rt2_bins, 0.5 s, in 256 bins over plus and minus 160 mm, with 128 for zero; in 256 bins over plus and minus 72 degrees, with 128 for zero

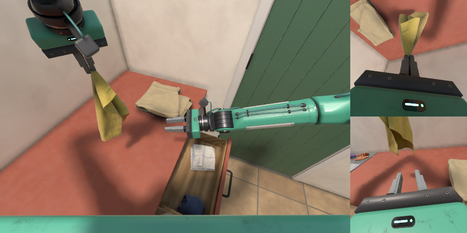R 482 24 1003, 8 98 -21, 100 -8 0, 33. L 465 218 1261, 36 21 -91, -52 85 -1, 2. Base. Head 0 48. Camera 134 0 1443, 67 0 -75, 0 -100 0

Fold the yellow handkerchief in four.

0 128 137 130 136 127 141 178 119 130 132 129 128 98 255 128 128 128 128 128
